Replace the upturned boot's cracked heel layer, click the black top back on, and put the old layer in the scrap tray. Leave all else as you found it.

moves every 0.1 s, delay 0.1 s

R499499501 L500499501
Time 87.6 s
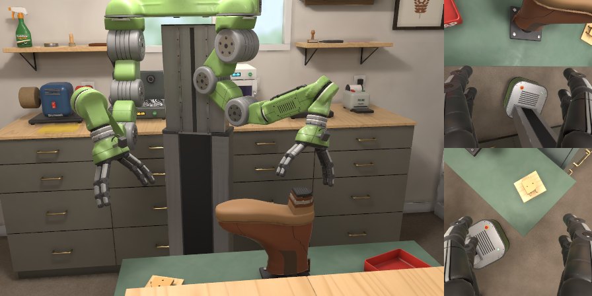C515 R435600502537591480437509423126t518426647i518574647m482574647r482426647e414584580 L560601526479593471404475490126t518574647i518426647m482426647r482574647e517565592

B500503500
B500512500
R501500501 L500500501 B500525500
B499536500
B499545500
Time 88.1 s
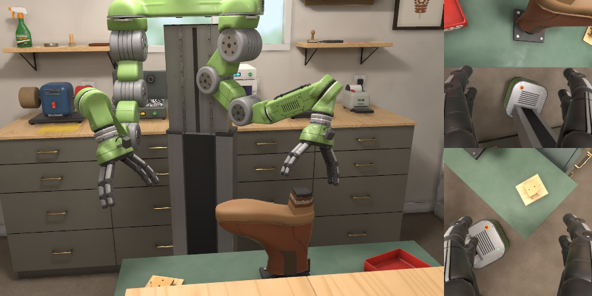C515 R441601501538590480437509423126t518426647i518574647m482574647r482426647e419584579 L565600525480594471404476490126t518574647i518426647m482426647r482574647e522565591

B499551501
B499555501
B499555500
B499552500
B500547500
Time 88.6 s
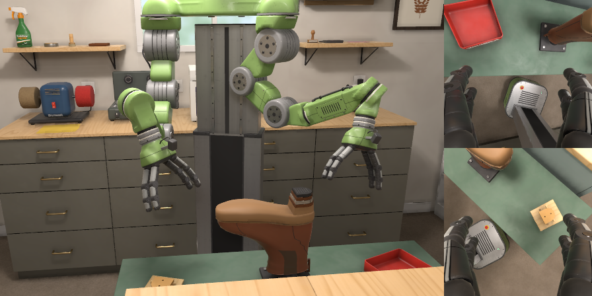C515 R471600495537591480437509423126t518426647i518574647m482574647r482426647e446584574 L595601519479593471404475490126t518574647i518426647m482426647r482574647e549565586

B500539500
B500529500
B499517500
hold
hold
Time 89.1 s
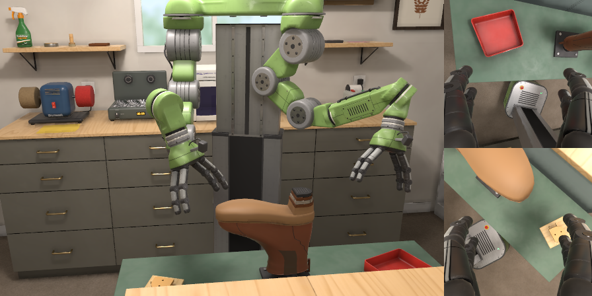C515 R487601492537591480437509423126t518426647i518574647m482574647r482426647e464584571 L611601516478593472404475489126t518574647i518426647m482426647r482574647e567565583

hold
hold
hold
hold
hold
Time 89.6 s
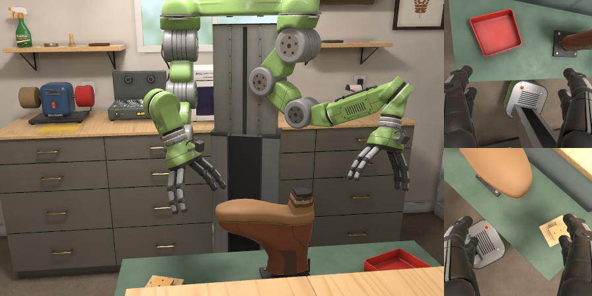C515 R485601492537591480437509423126t518426647i518574647m482574647r482426647e464584571 L610600516479593471404475490126t518574647i518426647m482426647r482574647e568565582

hold
R498499502
hold
hold
hold
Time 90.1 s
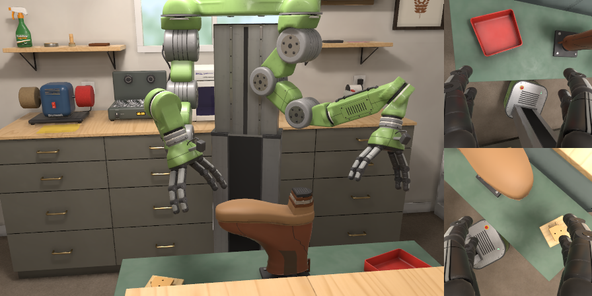C515 R486600492537591480437509423126t518426647i518574647m482574647r482426647e465584571 L610600516479593471404475490126t518574647i518426647m482426647r482574647e568565582

hold
hold
hold
hold
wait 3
R505498499499496501500t500504500i500496500m500496500r500504500
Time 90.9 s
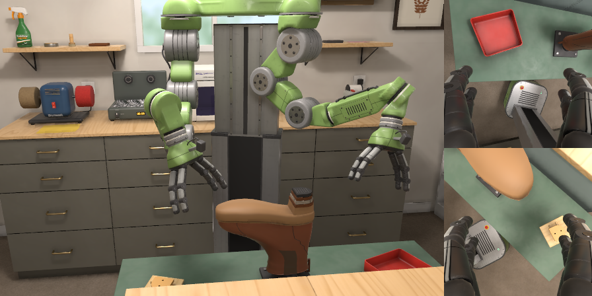C515 R486600492537591480437509423126t518426647i518574647m482574647r482426647e465584571 L610601516479593471404475490126t518574647i518426647m482426647r482574647e568565582

R511496497498491501500t500510500i500490500m500490500r500510500
R518493494497487502500t500512500i500489500m500489500r500511500
R522491493497484503500t500510500i500489500m500489500r500511500
R524491492496483503500t500507500i500489500m500489500r500511500
R523490492495482503500t500505500i500489500m500489500r500511500
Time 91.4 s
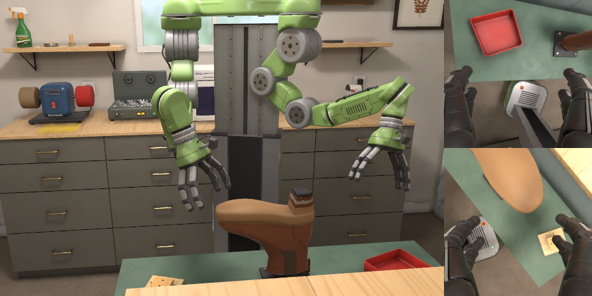C515 R493598490537591484452504413106t518439647i518561647m482561647r482439647e467581566 L610601516479593471404475489126t518574647i518426647m482426647r482574647e568565582

R523491492494482503500t500505500i500489500m500489500r500511500
R522491493494482502500t500506499i500489499m500489499r500511499
R521492493495482502500t500507500i500489495m500489495r500511495
R519492494495483503500t500508500i500488490m500488490r500512490
R518493495494483504500t500509498i500489486m500489486r500511486
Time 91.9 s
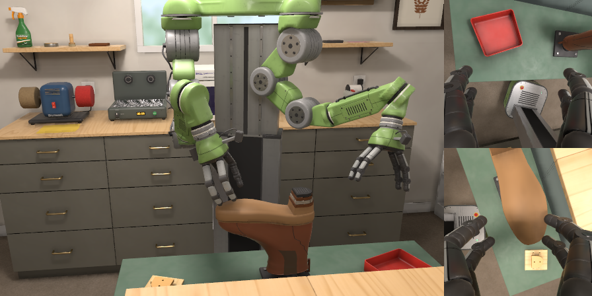C515 R505594485537592488483494402079t518449647i518544645m482544645r482456645e473575558 L610601516479593471404475490126t518574647i518426647m482426647r482574647e568565582

R517493495494483504500t500509494i500496493m500496493r500504493
R517494496495482504500t500509491i500498495m500498495r500502495
R516494497496482504500t500507492
R515494497496482504500t500504494i500499498m500499498r500501498
R514495497496482504500t500503495
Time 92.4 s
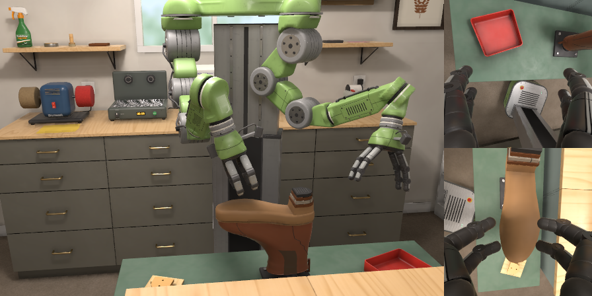C515 R515591482534594491517485403054t518463638i518533633m482533633r482467633e478569553 L610601516479593471404475489126t518574647i518426647m482426647r482574647e568565582

R513495497496482504500t500503497i500499499m500499499r500501499
R513496498496483504500t500503501i500493498m500493498r500507498
R513496499497483505500t500499501i500501500m500501500r500499500
R514496499497482505500t500500498i500502501m500502501r500498501
R513496499497482505500
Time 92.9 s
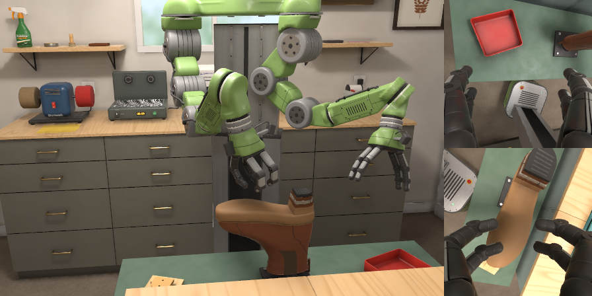C515 R523589480528596496550482415046t518467635i518529631m482529631r482471631e484563549 L610601516479593471404475490126t518574647i518426647m482426647r482574647e568565583

R513496499497482505500
R513496499498483505500
R513496499498482505500
R513496499498482505500
R514496500498482504500
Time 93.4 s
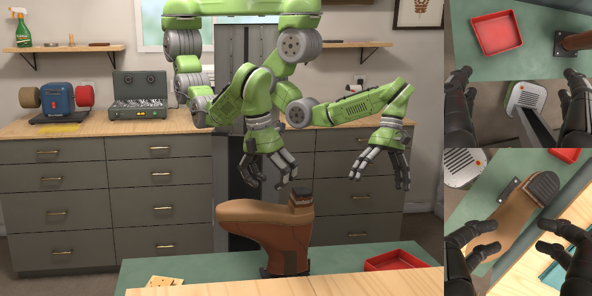C515 R530588479519598500577485438050t518467632i518533632m482533632r482467632e491555545 L610601516479593471404475489126t518574647i518426647m482426647r482574647e567565583

R514496500498482504500
R514497500498482505500
R514497500498482505500
R515496500498482504500
R516496499498482504500
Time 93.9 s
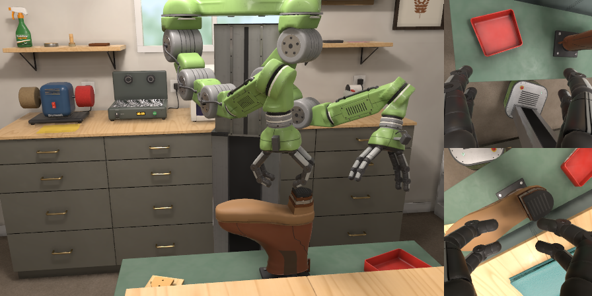C515 R538586478510600502594492468050t518467632i518533632m482533632r482467632e498546543 L610601516479593471404475489126t518574647i518426647m482426647r482574647e567565583

R517496499498482504500
R517496500498482503500
R518496500498483503500
R514497500498487503500
R510497501498491502500
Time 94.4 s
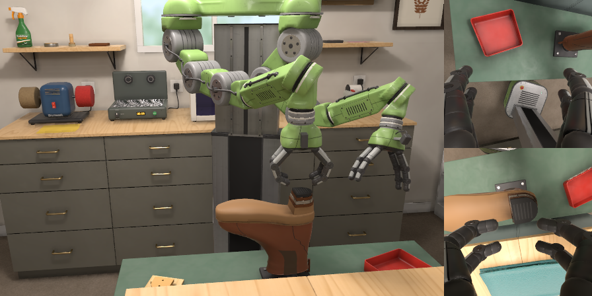C515 R547585476502600502600498501050t518467632i518533632m482533632r482467632e507537541 L610601516479593471404475489126t518574647i518426647m482426647r482574647e567565583

R504498501499495500500
hold
hold
R499499502
R499500503
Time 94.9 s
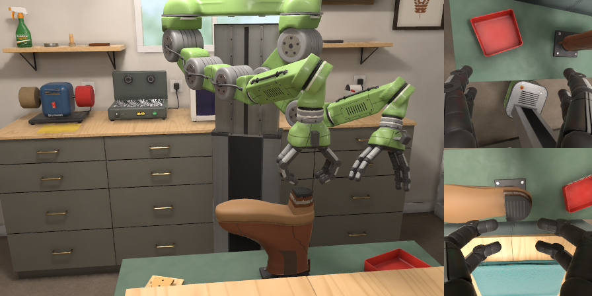C515 R550584476500600500600500510050t518467632i518533632m482533632r482467632e509534540 L610601516479593471404475490126t518574647i518426647m482426647r482574647e567565583

R499503505
R498508507
R497513512
R496517516
R497516514
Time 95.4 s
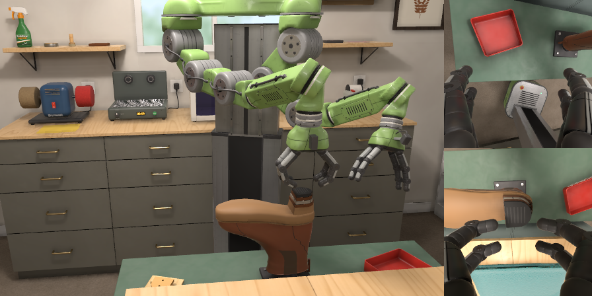C515 R550588479500600500600500510050t518467632i518533632m482533632r482467632e508539543 L610601516479593471404475490126t518574647i518426647m482426647r482574647e567565583

R498514509
R498511505
R499509502
R499507501
R499506502
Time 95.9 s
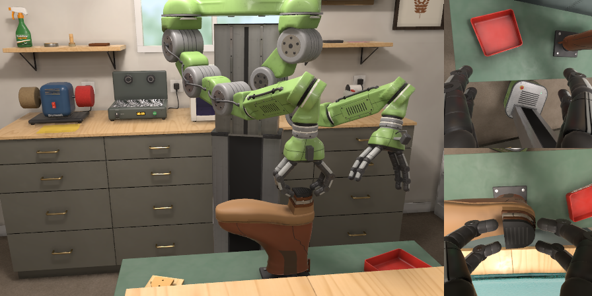C515 R549595482500600500600500510050t518467632i518533632m482533632r482467632e507546546 L610601516479593471404475490126t518574647i518426647m482426647r482574647e567565583

R499503502
hold
hold
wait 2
R498499502
R498498502
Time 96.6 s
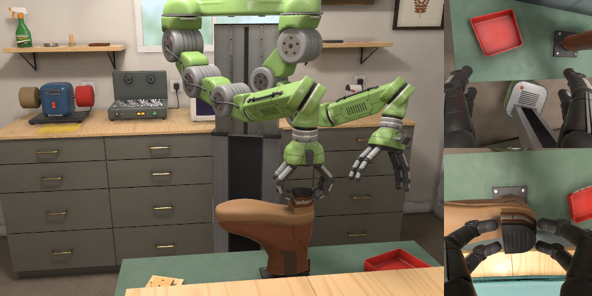C515 R549597483500600500600500510050t518467632i518533632m482533632r482467632e507547546 L610601516479593471404475490126t518574647i518426647m482426647r482574647e567565583

hold
hold
hold
Rt500506498i500495498m500495498r500505498
Rt500511498i500489498m500489498r500511498
Rt500511499i500489499m500489499r500511499
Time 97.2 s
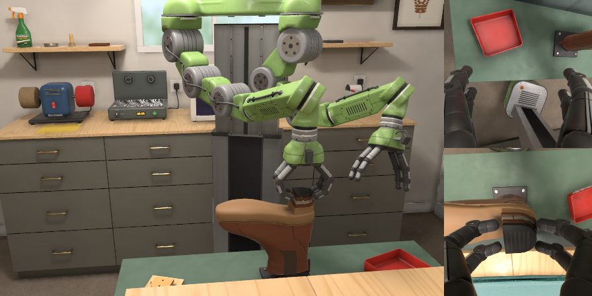C515 R549597483500600500600500510044t518470631i518530631m482530631r482470631e506547546 L610601516479593471404475490126t518574647i518426647m482426647r482574647e567565583

Rt500510500i500489500m500489500r500511500
Rt500503499i500495498m500495498r500505498
Rt500510494i500484491m500483491r500516491
Rt500516489i500474483m500474482r500525483
Rt500519489i500472482m500471481r500527483
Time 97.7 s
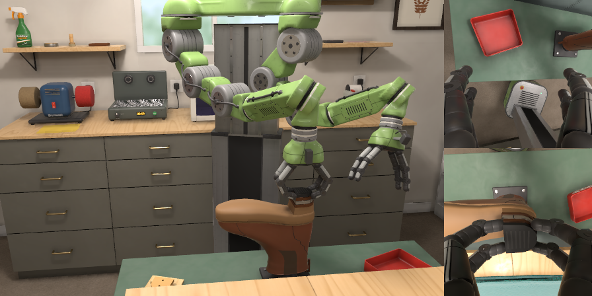C515 R549597483500600500600500510033t518476631i518525632m482526632r482476631e506547546 L610601516479593471404475490126t518574647i518426647m482426647r482574647e567565583

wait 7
R499499502
R499498502
R499496502
R499494502
R499492502
R499488502499500500500
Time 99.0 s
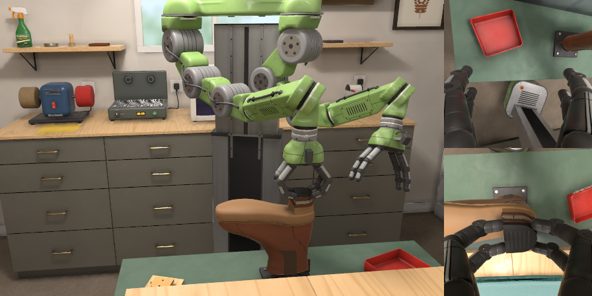C515 R549597483500600501600500510033t518476631i518525631m482526631r482476630e506547546 L610601516479593471404475489126t518574647i518426647m482426647r482574647e567565583

R499489502r500526485
R499490502
R499490501
R499490501
R499490501
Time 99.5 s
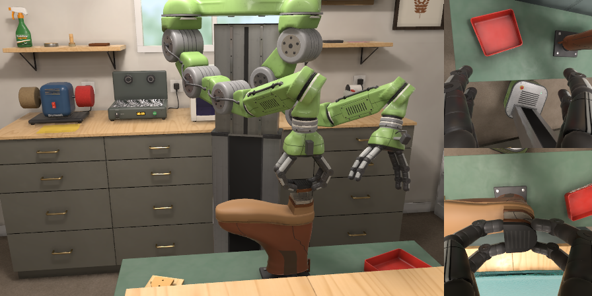C515 R549591483500600500600500510033t518476631i518525631m482526631r482476630e507545546 L610601516479593471404475490126t518574647i518426647m482426647r482574647e567565583

R499492502
hold
hold
hold
hold
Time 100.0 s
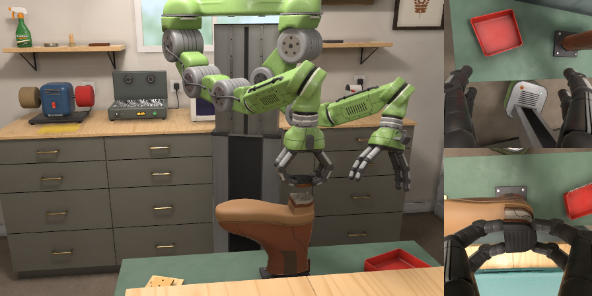C515 R549589483500600500600500510033t518476631i518525631m482526631r482476630e507544546 L610601516479593471404475490126t518574647i518426647m482426647r482574647e567565583

R489496497500504500500 Lt500494500i500506500m500506500r500494500
R479492494500509500500 L499499500t500489500i500511500m500511500r500489500
R467491490500514500500 L498499496498503501500t500489500i500512500m500512500r500488500
R459491487500517500500 L498498491496507501500t500491500i500511500m500511500r500489500
R456494487500519500500 L497498486494511502500t500494500i500511500m500511500r500489500
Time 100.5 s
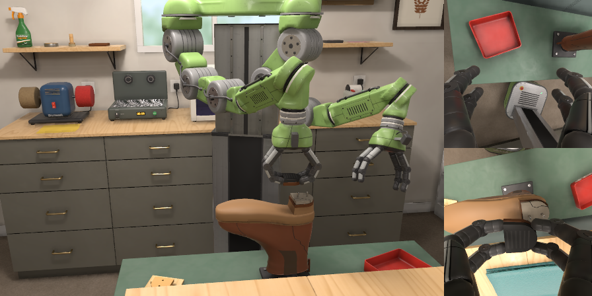C515 R539586479500600500600500494033t518476631i518525631m482526631r482476630e503544544 L610601515477593470404474493108t518562647i518438647m482438647r482562647e568565582

R457496487500519500500 L496498482492514503500t500495500i500511500m500511500r500489500
R457500488501519500500 L495498482492516504500t500495500i500511500m500511500r500489500
R458503489501519500500 L494498484491516504500t500493500i500511500m500511500r500489500
R459506490500519501500 L492497485491515504500t500492500i500510500m500510500r500490500
R460507491500520501500 L491497486491515504500t500491500i500505500m500505500r500495500
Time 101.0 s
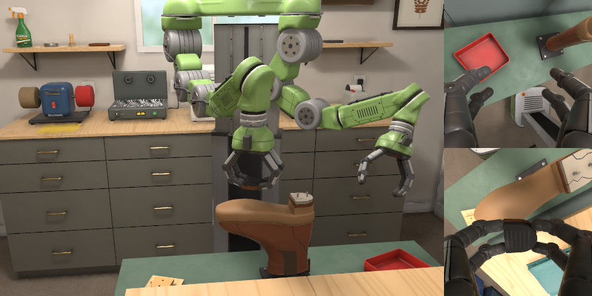C515 R516586472501600500591499459033t518476631i518525631m482526631r482476630e491546541 L607600505462586466408469523082t518552647i518455647m482455647r482545647e574565577

R461510493500520500500 L489497487491515504500t500491500i500504500m500504500r500496500
R462513494500519500500 L488496487491515504500t500496500i500501500m500501500r500499500
R463515496500519500500 L487496488492516504500t500496499i500514498m500514498r500486498
R464517497500519500500i500472481m500471481r500526486 L485496488491516504500t500499500i500501500m500501500r500499500
R465520498500519500500 L483495488491515504500t500495499i500505499m500505499r500495499
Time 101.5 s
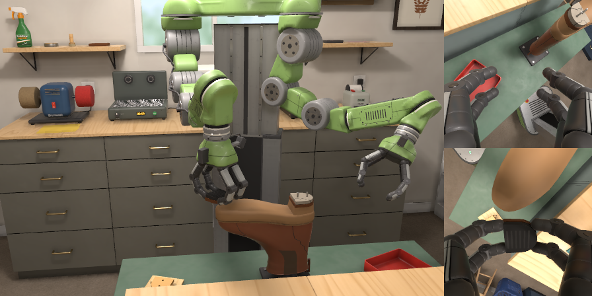C515 R496593468501600500571500429033t518476631i518525631m482526631r482476630e481552540 L601598497446578467422468553062t518542647i518465646m482465646r482535646e579564571

R466522499500519500500e491509500 L481494489491515504500t500498500i500494500m500494500r500506500e505503490
R466524500500519500500 L478494489491515503500i500496500m500496500r500504500
R467526502499519500500 L475493489491515503500
R467529503499519500500 L470492489491515504500
R468532504500519500500 L466491489490515503500
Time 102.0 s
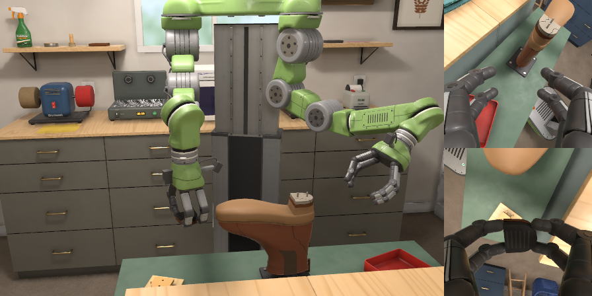C515 R478606467501600500541500409033t518476631i518525631m482526631r482476630e472559542 L588595490432568472443475578064t518540646i518460646m482460646r482539646e581564566

R468535506500519500500 L462490490490515502500
R469537507499519500500 L458489490490515502500
R470539509499520500500 L456488491490516502500
R472539510500520500500 L456488493491516502500
R475538511500519500500 L459488494491515502500
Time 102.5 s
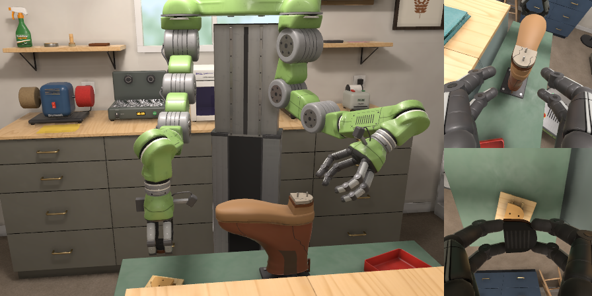C515 R461627470501600500506500400033t518476631i518525631m482526631r482476630e464568547 L567590485423562482469489594064t518540646i518460646m482460646r482540646e577564563

R477536512499518500500e494507505 L463489495491514502500e494504490
R483528510499515500500e493509509 L472492497493512502500
R489518508499510500500 L482495500495508502500
R494509505499505501500 L492497501
L498497501499501501500
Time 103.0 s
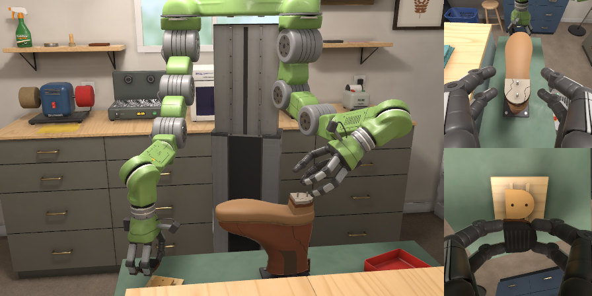C515 R452642474502600500479500402033t518476631i518525631m482526631r482476630e460573551 L551586483419558491489500599064t518540646i518460646m482460646r482540646e574565559

hold
Rr500526487
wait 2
L499499502
hold
R500499502500500499500
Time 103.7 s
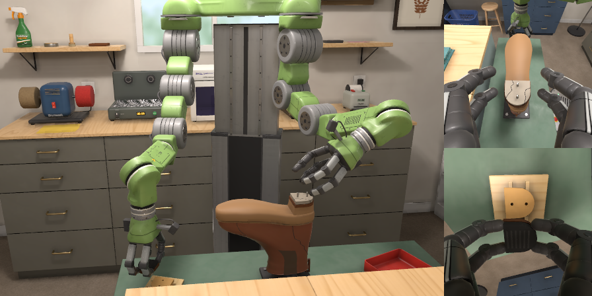C515 R452642474501600499479500402033t518476631i518525631m482526631r482476631e460573552 L551585483418557491490500599064t518540646i518460646m482460646r482540646e574565558

L500499502
hold
hold
R501500500 L498501501
R504502500 L496503501
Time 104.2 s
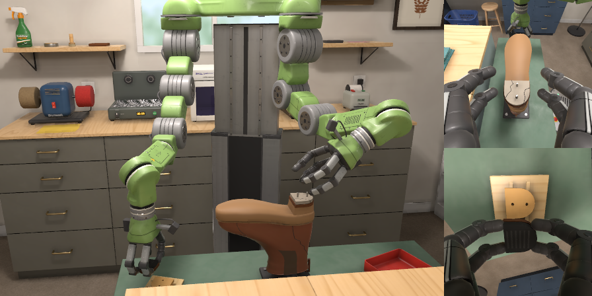C515 R452642474502600500478500402033t518476631i518525631m482526631r482476631e460573552 L551585483418557491490500599064t518540646i518460646m482460646r482540646e574565559

R509504499 L494505500
R513506498500500501500 L492507500
R515507497 L493510500500500499500
R515508497 L496511500
R510508498 L498511501
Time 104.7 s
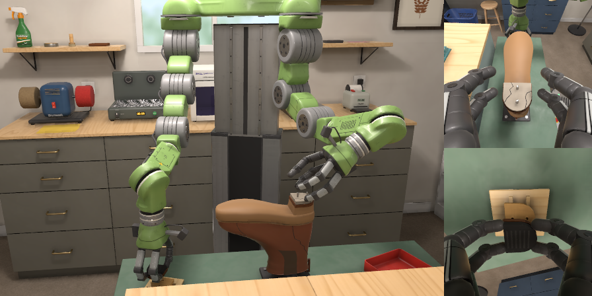C515 R458646473501600500478500402033t518476631i518525631m482526631r482476631e462572550 L548590482419558492490500599064t518540646i518460646m482460646r482540646e573568559

R506507499 L499509501
R502506501 L499505502
R500505501
R499506502
R499505502 L500499501
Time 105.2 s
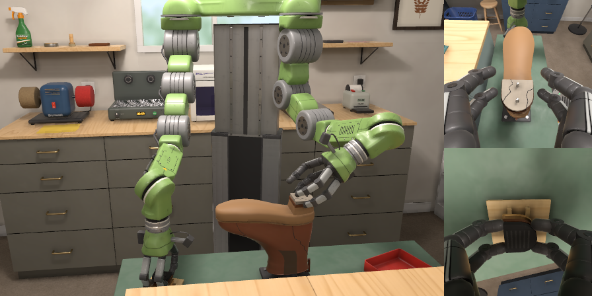C515 R461650472501600500478500402033t518476631i518525631m482526631r482476631e463571548 L548593482419558492490500599064t518540646i518460646m482460646r482540646e572569560

hold
R500500501
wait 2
Rt500514492i500477486m500477486r500520492 Lt500497500i500503500m500503500r500497500
Rt500505498i500491497m500491497r500507498 Lt500492500i500508500m500508500r500492500
Rt500499500i500501500m500501500r500500501 Lt500497500i500504500m500504500r500496500
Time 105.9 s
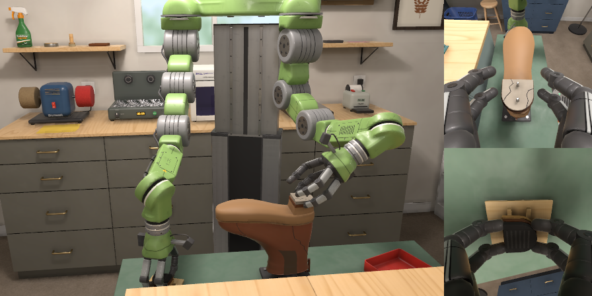C515 R461651472501600500478500402033t518476631i518525631m482525631r482476631e463571548 L548593482419558492490500599063t518540646i518461646m482461646r482539646e573569559

Rt500498500r500499500 Lt500487498i500519497m500519497r500481497
Rt500498500i500502500m500502500r500498500 Lt500496500i500503500m500503500r500497500
Rt500497500i500503500m500502500r500498500 Lt500496501i500503501m500499501r500501501
Rt500495500i500506500m500506500r500494500 Lt500493498i500511497m500517496r500483496
Rt500493502i500508502m500507502r500492502 Lt500481494i500528490m500532489r500468489
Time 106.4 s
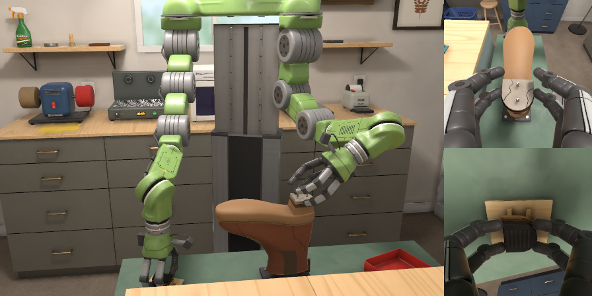C515 R461651472501600500478500402038t518473631i518527632m482528632r482474631e463571548 L548593482419558492490500599042t518530646i518472646m482467647r482533647e573569559

Ri500506502 Lt500501501i500497501m500503500r500497500
Rt500497502i500503501 Lt500508503
hold
Lm500504500r500496500
L499499501r500495500
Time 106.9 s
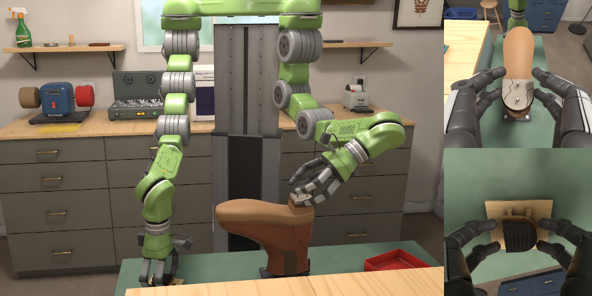C515 R461651472501600500478500402052t518466633i518534633m482534634r482466633e463571548 L548593482419558492490500599038t518528647i518473647m482468647r482532647e573569559

R499503501 L499495501m500505500
R498506501500501501500 L499490501m500506500r500494500
L499486501m500506499r500494499
L499486502m500507499r500493499
L499487502
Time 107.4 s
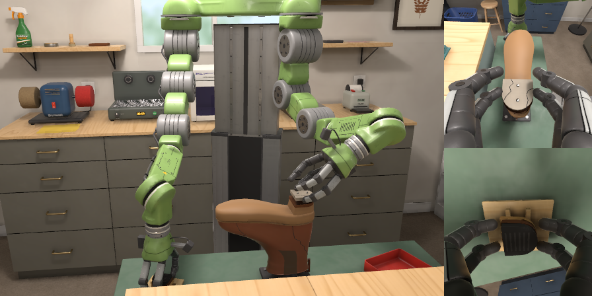C515 R460653472500600500478500403052t518466634i518534633m482534634r482466633e463570547 L548590482419558491490500599041t518528647i518471647m482468647r482532647e573568559

L499488502m500507498r500492498
L499492501m500508498
hold
R500500501 Lm500509498r500491498
hold
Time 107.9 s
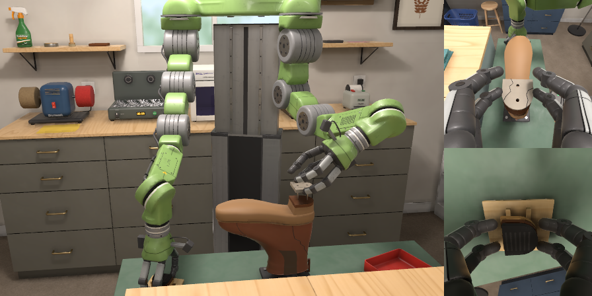C515 R460653472500600500478500403052t518466634i518534633m482534634r482466633e463570547 L548585482419558492490500599041t518528647i518471647m482469647r482531647e573566559

Lm500510498
Rt500503497i500497497m500497497r500503497 Lr500490498
Rt500509497i500491497m500492497r500509497
Rt500502499i500497500m500497500r500503500 Lm500511498
Rt500506497i500489496m500489496r500511496 Lm500511497r500489497
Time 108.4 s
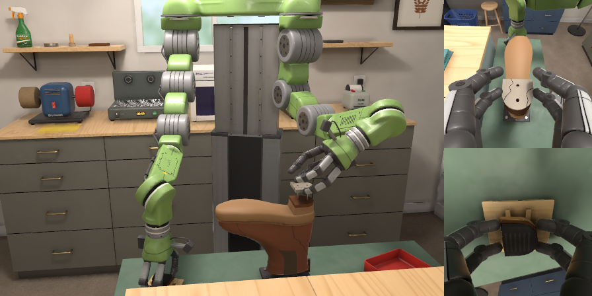C515 R460653472500600500478500403041t518472631i518529631m482530631r482471631e463570547 L548585482419558492490500599041t518528647i518471647m482469647r482531647e573566559

Rt500499499i500496499m500495499r500501499
Rt500503500i500499500m500499499 Lm500512497r500488497
Rt500510498i500489496m500489496r500511497
Rt500517494i500479490m500479490r500522491
R499499502t500522490i500471483m500471483r500528485 L501498502500499500500m500513497r500487497
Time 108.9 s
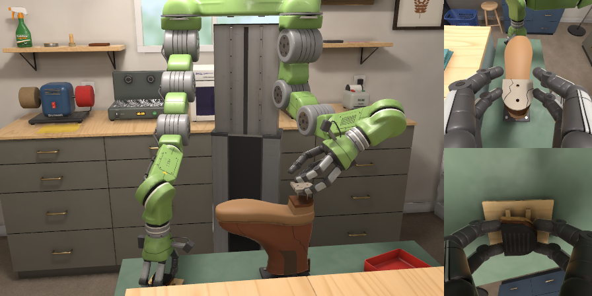C515 R461653472500600500478500403038t518473631i518527631m482528631r482473630e463570547 L548585482419558492490500599041t518528647i518471647m482469647r482531647e573566559

R499494502 L508494502501496499500
R500487501500499500500m500470483 L519490504502492498500m500514497
R501476499500495500500t500521489 L533488507504488496500r500486497
R502468497500490500500 L544489509506486493500
R505463496500486500500 L549498509507485490500m500515497
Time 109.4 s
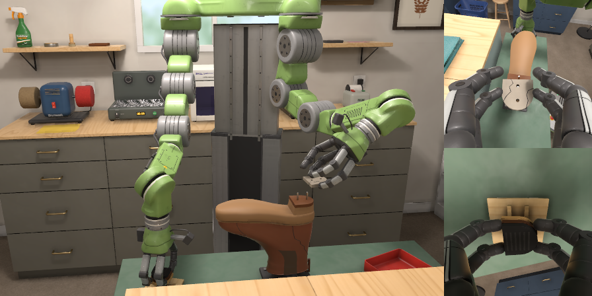C515 R461646472500600500483500401038t519474631i518528631m482528631r482474630e463571548 L559582484423562483476496597041t518528647i518471647m482469647r482531647e574564561

R508463494500482500500 L550509509507485489500r500485497
R512464493501481500500 L548520507506485489500
R515464492501481500500 L545527505505484490500m500515497
R517466493500480500500 L540530504503483492500m500516497
R519466494500480500500 L536531504500482493500r500484497
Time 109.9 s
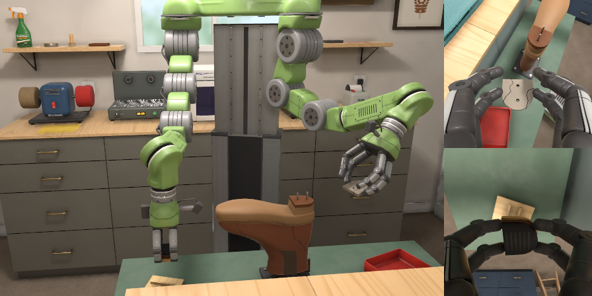C515 R467627467500600500516500401038t519474631i518528631m482528631r482474630e466567546 L585591486442576471448493585041t518528647i518471647m482469647r482531647e578563565

R523466495501481500500 L531530504499481494500r500484496
R525466496501481500500 L527529503498480495500m500517496r500483496
R529466496500481500500 L523528502498480496500
R532467497500481500500 L520526501497480498500
R536467497500481500500 L518524501497480499500r500482496
